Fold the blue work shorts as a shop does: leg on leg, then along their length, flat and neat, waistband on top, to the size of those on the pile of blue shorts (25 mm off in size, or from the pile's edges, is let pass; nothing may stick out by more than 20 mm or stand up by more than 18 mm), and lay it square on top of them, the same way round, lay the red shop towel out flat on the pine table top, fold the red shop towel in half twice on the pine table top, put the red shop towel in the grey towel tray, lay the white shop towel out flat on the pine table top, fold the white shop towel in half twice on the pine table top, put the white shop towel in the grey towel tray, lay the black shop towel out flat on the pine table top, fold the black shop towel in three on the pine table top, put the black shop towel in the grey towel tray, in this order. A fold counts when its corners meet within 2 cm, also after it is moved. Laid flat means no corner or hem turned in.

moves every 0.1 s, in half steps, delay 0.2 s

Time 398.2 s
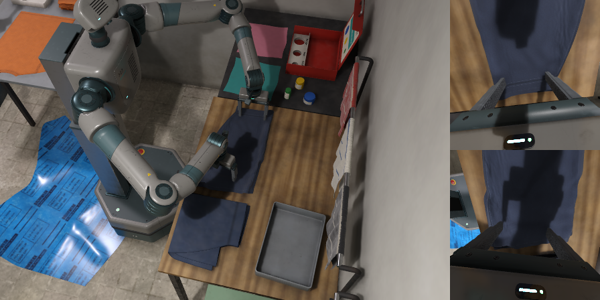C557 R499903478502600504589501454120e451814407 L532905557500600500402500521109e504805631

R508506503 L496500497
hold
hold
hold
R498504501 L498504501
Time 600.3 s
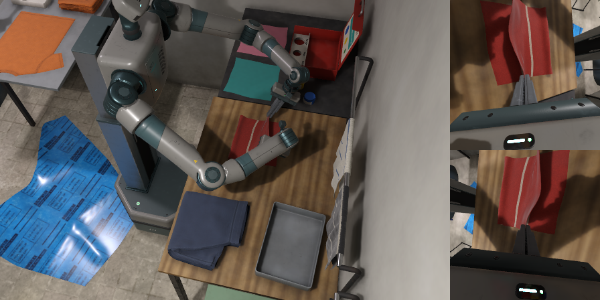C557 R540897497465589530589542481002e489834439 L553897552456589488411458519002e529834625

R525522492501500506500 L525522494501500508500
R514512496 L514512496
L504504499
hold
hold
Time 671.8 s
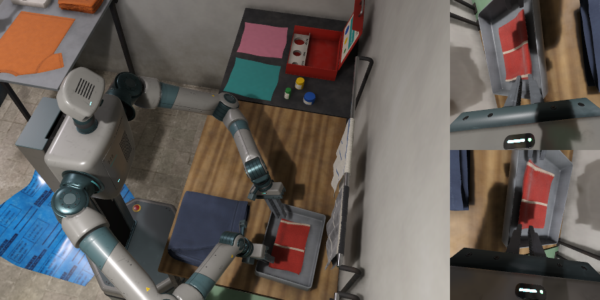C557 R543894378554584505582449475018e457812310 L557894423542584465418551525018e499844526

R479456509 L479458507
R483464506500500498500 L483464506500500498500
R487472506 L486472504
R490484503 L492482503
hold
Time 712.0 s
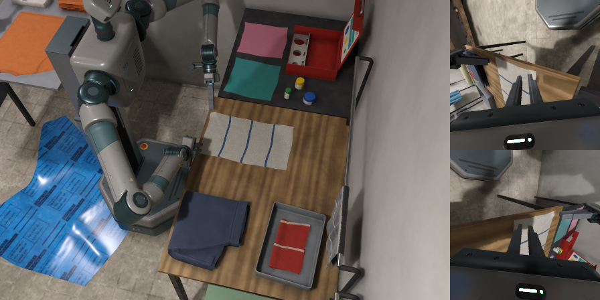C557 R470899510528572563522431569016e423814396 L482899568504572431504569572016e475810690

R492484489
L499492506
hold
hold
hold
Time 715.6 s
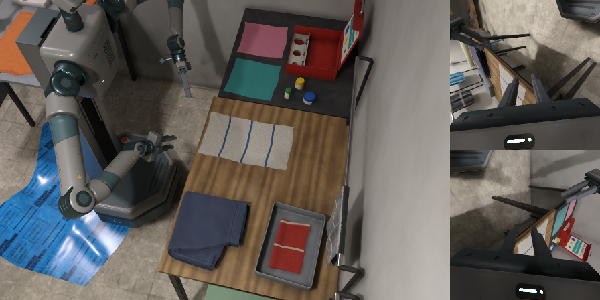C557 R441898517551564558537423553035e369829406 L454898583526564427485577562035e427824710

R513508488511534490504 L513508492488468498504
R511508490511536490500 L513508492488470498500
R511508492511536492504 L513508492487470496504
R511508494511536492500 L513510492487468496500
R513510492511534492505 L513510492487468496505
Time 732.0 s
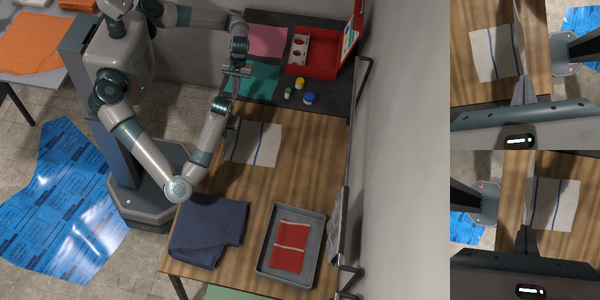C557 R499868505501598521598503478002e460836424 L511867558492598480402496522002e509836649

R465498507 L465498509 B514500500
R465498509 L465498509 B513500500
R469498508 L467498509 B512499500
R471498508 L469498506 B511500500
R473498506 L471498506 B510500500
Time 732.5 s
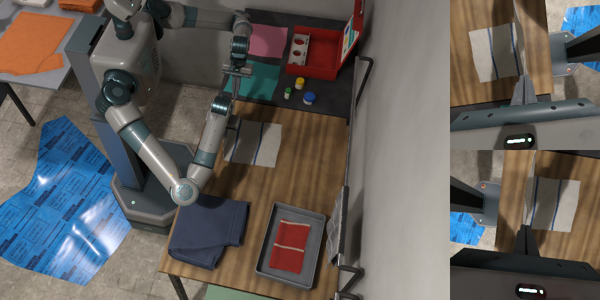C557 R499868505501598521598504478002e465837421 L511868559492598480402496522002e515836649

R475500506 L475498506 B509500500
R476498505 L476498505 B508500500
R478498505 L480498505 B508500500
R482498504 L482498504 B506500500
R486498504 L486498504 B505500500
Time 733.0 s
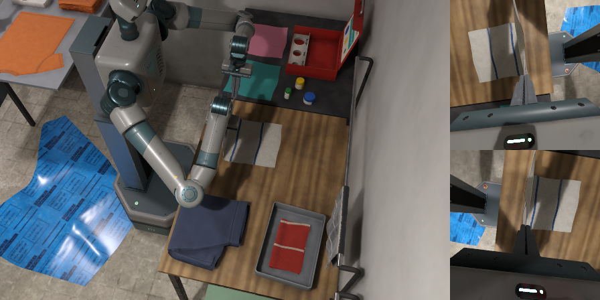C557 R499868505501598521598504479002e469838420 L510868559492598480402496522002e519837649

R488498504 L488498502 B504500500
R490498503 L490498501
R494498501
hold
R496498501 L496498501
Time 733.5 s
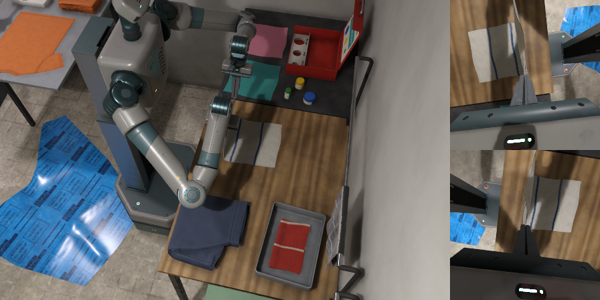C557 R499868505501598521598504479002e471838420 L510868559492598480402496522002e520837648

hold
hold
R498498500
hold
hold
R498498500
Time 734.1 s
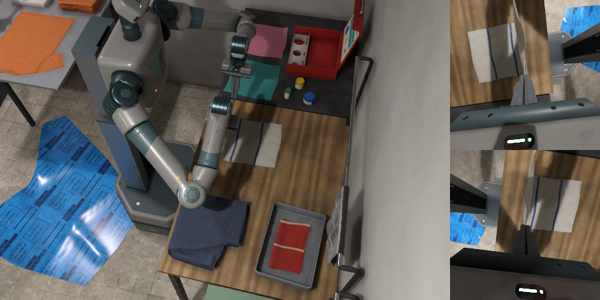C557 R499868505501598521598504479002e471838420 L510868559492598480402496522002e520837648

hold
R500500500 L500498500
R508500499501500504500e504492497 L510500499501500504500e504490501
R520502495501500508500e505480493 L520500495501500508500e508480503
R535504491504500514500e511466490 L535506493502500514500e513468504
R545510490504500518500e515458490 L545510492504500518500e516460502
R551514489505500520500e517460494 L551514489505498520500e518460500
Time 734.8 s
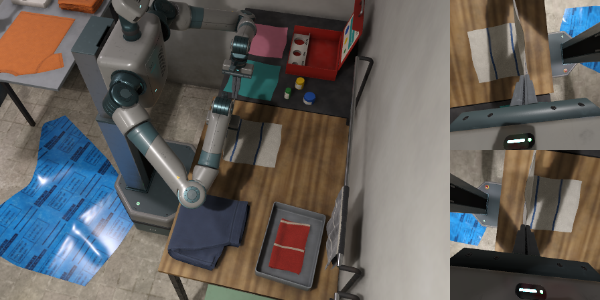C557 R501868505498598522597506479002e472835419 L512868558489598481403494522002e521835649

R553516489504500518500e518472502 L553516489504498518500e515472490
R553520487504500516500 L553520489502498516500
R551522489504500514500 L551524489502500514500
R547528490502500512500 L547530490502500512500
R547532490501500510500 L545534490503500510500
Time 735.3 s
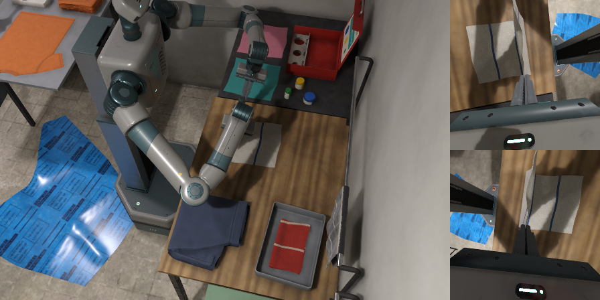C557 R512872502485596525596520479002e475830419 L523871556476596484404480521002e524830647

R545538490501500508500 L543538490503500508500
R545540490501500508500 L543538490501500508500
R543540490501500508500 L543540490501500508500
R543540490501500508500 L543540490501500508500
R543540490501500508500 L543540490503500508500
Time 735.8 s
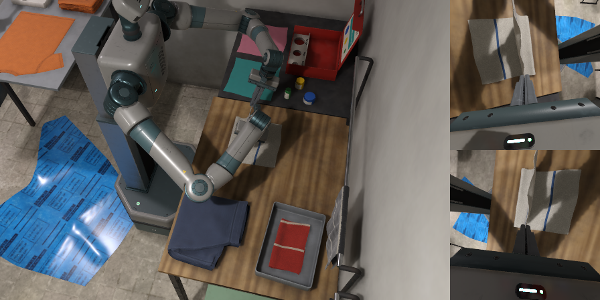C557 R522879500478594526594528480002e478833424 L533879554469594485406472521002e525832642

R543540488501502508500 L541540490503500508500
R543540490503502508500 L543540490503498508500
R543540490503500506500 L543540490501498506500
R543540490501500506500 L543540490501500508500
R543540490501500508500 L543540490501500508500
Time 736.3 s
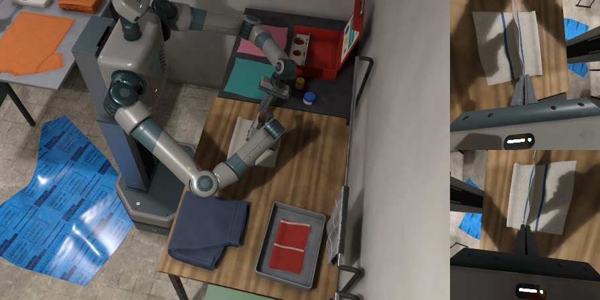C557 R532889498471592528592535480002e482835430 L543889551462592487408465520002e526835634

R543538490501500510500 L543540490501500510500
R543538490501500510500 L543538490503500508500
R543538490501500510500 L543538492503500508500
R543538490501500510500 L543536490503500510500
R543538490501500510500 L543536490503500510500
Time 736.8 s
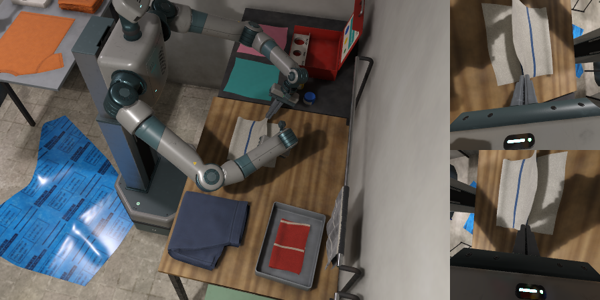C557 R540896496465589529589541481002e488836439 L551896549456589488411459520002e528836624

R541536492501500510500 L541534490504500512500
R535528493501500510500 L535530493503500510500
R524520495501500508500 L524522495503500508500
R512508496 L512510498
hold
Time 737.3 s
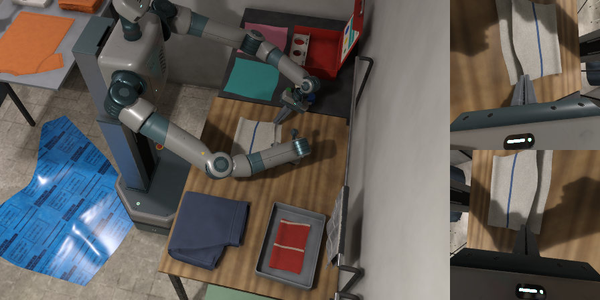C557 R549904494458585531585549482002e496834452 L560904548449585490415451519002e530835608

L498498500500500500500
hold
hold
R498500500 L498498500
R500500500500500502500 L500498500
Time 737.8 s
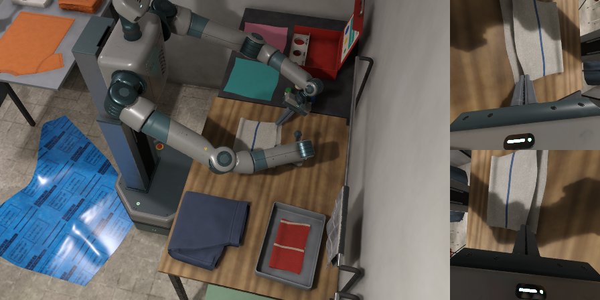C557 R550905494457585531585549482002e497834453 L562905547448585490415450518002e530834607

R502500500 L502500500
R504500499 L504502499500500502500
R508502499 L506504499
R510504497500500502500 L508504499500500502500
R512504496 L508504499
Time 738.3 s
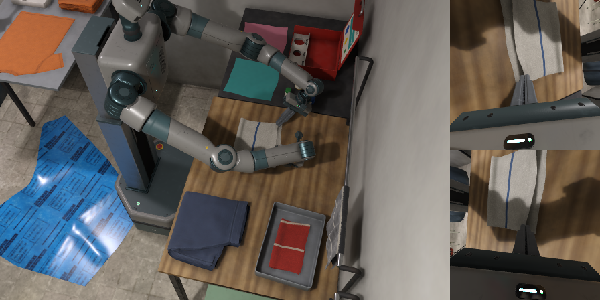C557 R551905493456584531584550482002e498833456 L562905547447584490416450518002e530834604

R508504497 L506504499
R506502499 L504502499
hold
hold
hold
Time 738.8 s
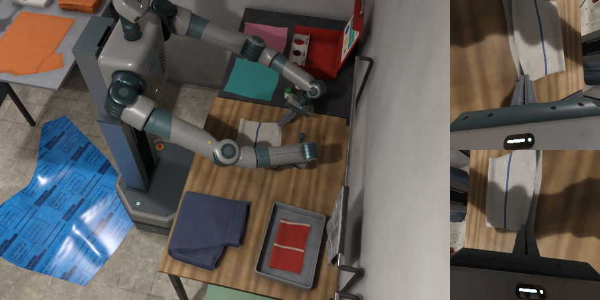C557 R554907493455584531584551482002e501832461 L565907547447584490416449518002e530833600

L496498501500500502500
hold
hold
L496496501
hold
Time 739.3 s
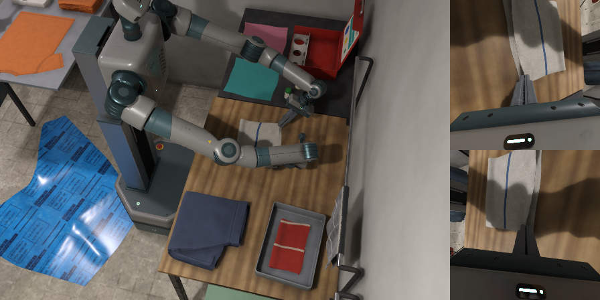C557 R554907493456584531584551482002e501832461 L565907547446584490416448518002e530833599

hold
R494496501
R492496501 L494496503
L492496503
R492496501
hold
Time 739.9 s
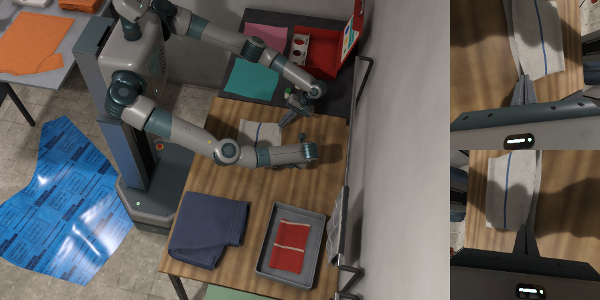C557 R554907493456584531584551482002e500832461 L565907547446584490416448518002e530833600

hold
hold
R496496501500500500510 L496496501500500500510
R496494501500500500516 L498494500500500500516
R498492500 L498492500
L498492500
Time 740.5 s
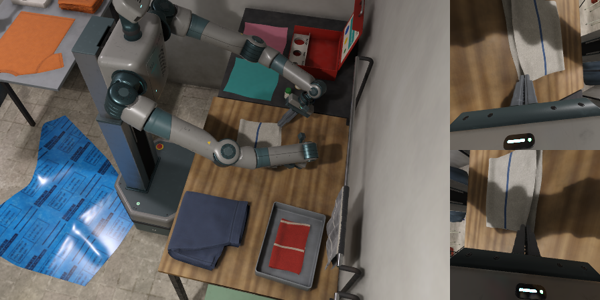C557 R554907493455584531584551482018e500832460 L564907547446584490416448518017e530833600

hold
R496496503
hold
hold
hold
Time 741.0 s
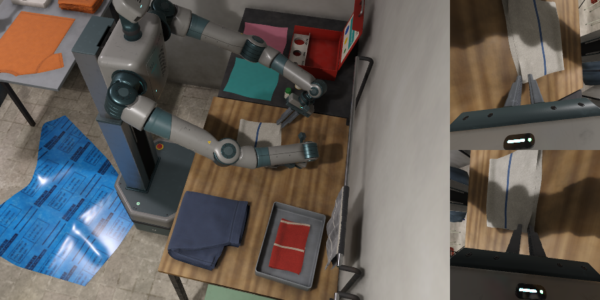C557 R554906493455584531584551482018e500832461 L565906547446584490416448518018e530832600

R500492498500500498500 L502492500499500496500
R508486497499500494500 L508486499499500492500
R514476496497500490500 L514476498498500488500
R516468496496500486500 L516468496496500486500
R516462496496500482500 L516464498496500482500
R512460496497500478500 L514460498495500480500
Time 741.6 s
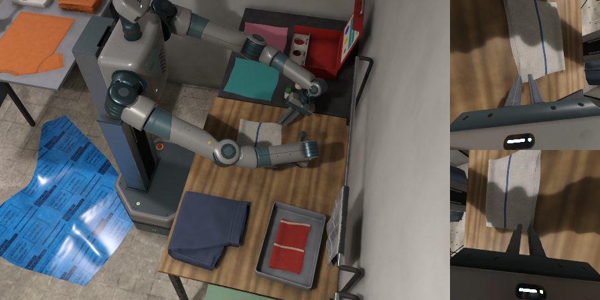C557 R556903492459586530586547481018e500830458 L567903546451586489414453519018e531831603

R508458499497500478500 L510460499495500478500
R506460499497500478500e483488452 L508458497495500480500e506484544
R504464499498500484500 L504464499496500484500
R502472500498500488500 L504472499496500488500
L500484500
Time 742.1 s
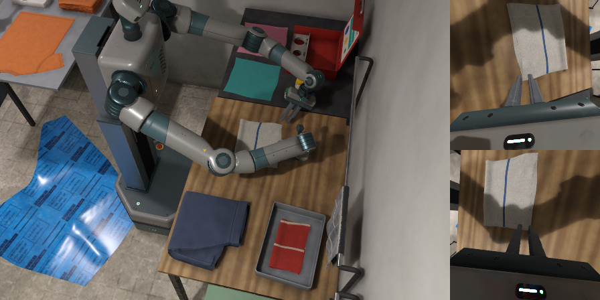C557 R559895492472592527592533480018e496829447 L570895546463592487408466520018e532829613

R498492500
hold
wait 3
R498498500 L498498500
hold
hold
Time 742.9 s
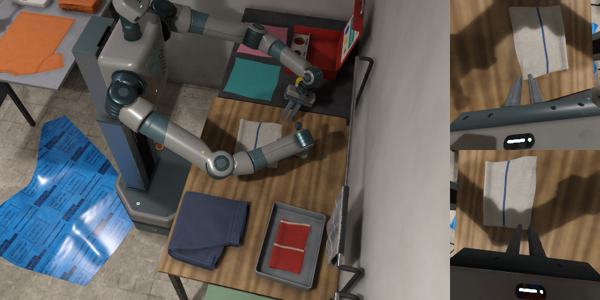C557 R559894492475593527593531480018e495828445 L570894546466593486407469520018e532828616

R496496503495500495507 L494494503499500496500
R490496503491498491520 L487490510499500494503
R483496506484496484500 L478482517499500490500
R477496507481496480513 L473478524498500488500
R473496510479494479500 L468474529496500486500
R469496510479494477513 L466474529496500486503
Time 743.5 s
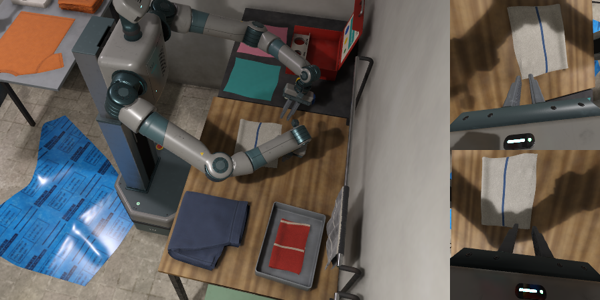C557 R557893492481596520595523480051e493828441 L568892548470594485406473521021e531829622

R467496513479494479500 L462474531496500486500
R465496513479494479514 L462474531496500486503
R463498511481496482500 L458474536496500486500
R459502514486496486513 L455474538496500484500
R456510514491496491500 L451474541496500484500
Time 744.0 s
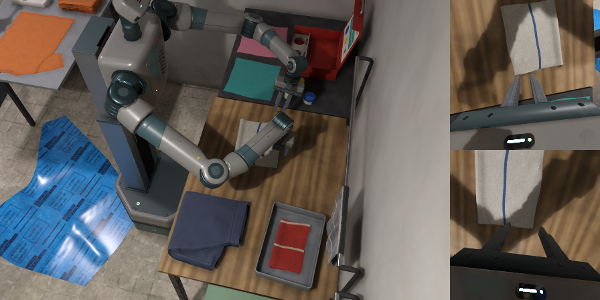C557 R551893495496600504598504481078e489829436 L561887554480597483404484521027e528829637

R454518516495496497513 L449474543498500484505
R452528517 L448474546498500486500
R450534517500496500511 L446474546498500486500
R448540517 L446476546496500488500
R448540517500496500505 L446478546496500488503
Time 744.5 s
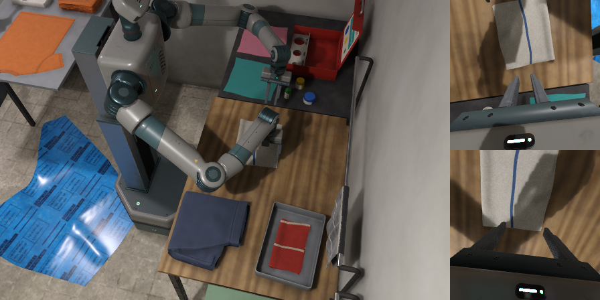C557 R542897498500600500599500484115e486833434 L551882563492598481402496521032e522829653

R456534514 L453482539497500490500
R467526511 L464486529499500492500
R481516507 L478490517
L489494508
hold
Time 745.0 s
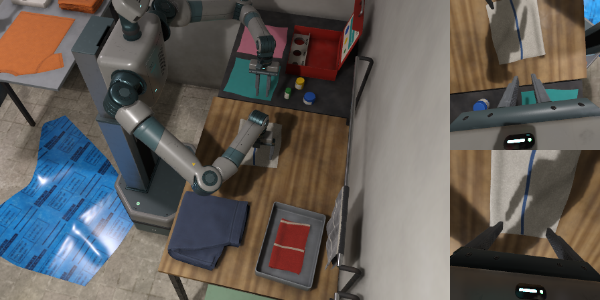C557 R534904501500600499599499485120e483838433 L542878571499598479402504521035e516828664

hold
hold
R496502499
R498508498 L498498498
R498514498
R498518498
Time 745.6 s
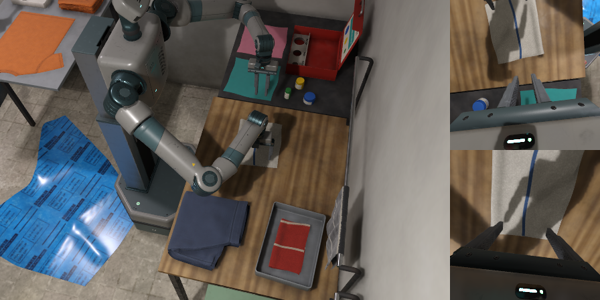C557 R534905501500600500599500485120e483838433 L542878571499598479402503521035e516827665

R498520500e500504502
R498522500 Le504492499
R500518500
R500514500
R498508498
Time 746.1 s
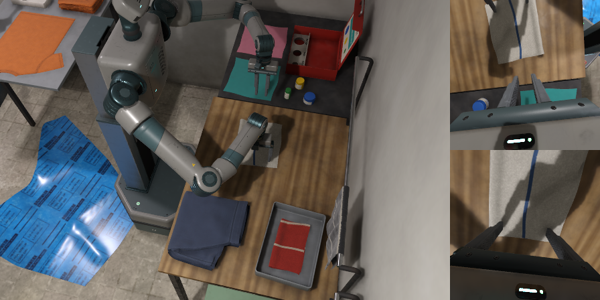C557 R534909501500600500599500485120e482840433 L542878571499598479402503521035e516827665

hold
hold
hold
R495502495500504500500
R495502491500510500500
R492502487500518500500
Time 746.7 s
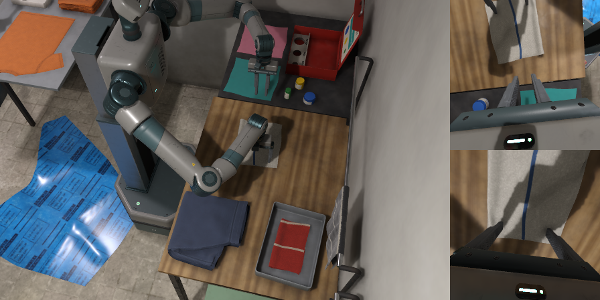C557 R534910501500600500599500485120e482840433 L542878571499598479402503521035e516826665

R490502483500524500500
R487502482500528500500
R485502480500528500500
R483502482500528500500
R481502482500528500500
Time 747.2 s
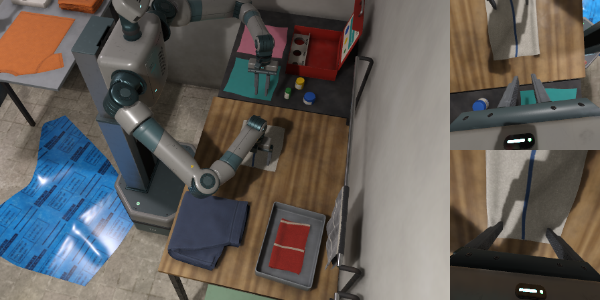C557 R533910498500600500595500470120e480841431 L542878571499598479402503521035e516826665

R482502484500530500500
R482502486500530500500
R480502489500530500500
R478502489500528500500
R474502489500528500500
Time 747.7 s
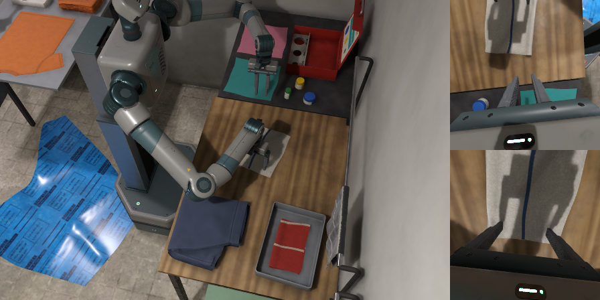C557 R530910495500600500587500451120e476843429 L542878571499598479402503521035e516826665

R474502489500528500500
R471502492500530500500
R469502494500530500500
R467502494500530500500
R467502494500528500500
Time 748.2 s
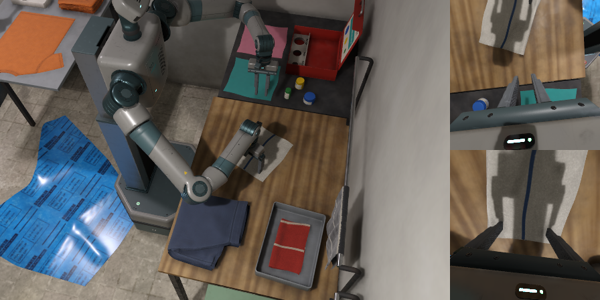C557 R525910494500600500576500435120e473845426 L542878571499598479402503521035e516826665

R471502494500524500500
R477502495500518500500
R486502498
R490502499500506500500
hold
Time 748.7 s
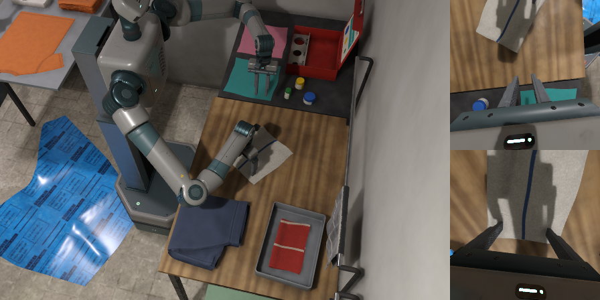C557 R520910493500600500565500424120e469847425 L542878571499598479402503521035e516826665

hold
hold
R490502499500506500500
R484502502500510500500
R476502503500518500500
R469502506500524502500
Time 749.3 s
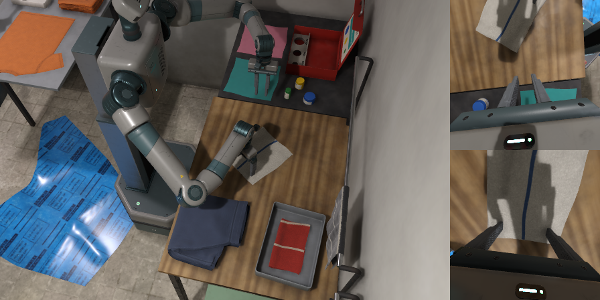C557 R519910493500600500563500422120e468847424 L542878571499598479402503521035e516826665

R465502507500528502500
R463502507500530500500
R463502507500530500500
R460502505500530500500
R458502506500528502500
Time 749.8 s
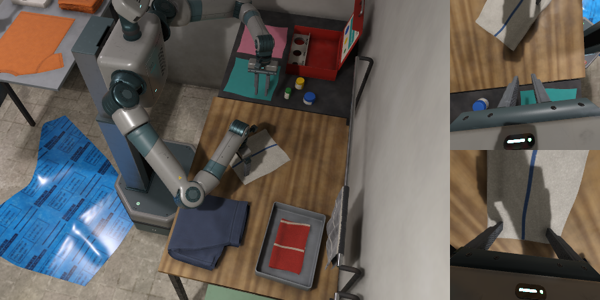C557 R514910494500600500549500413120e465851424 L542878571499598479402503521035e516826665

R459502508500528502500
R457502510500528500500
R457502510500530500500
R451502511500530500500e482516500
R447502513500530502500e489506495
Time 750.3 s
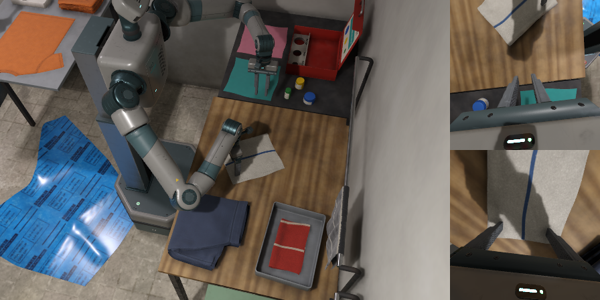C557 R506910496500600500530500405120e461854424 L542878571499598479402503521035e516826665

R444502516500528502500e495496493
R444502518500528502500e494500497
R444502520500528500500e490508501
R444502520500528500500e492508501
R444502520500528500500e498504500
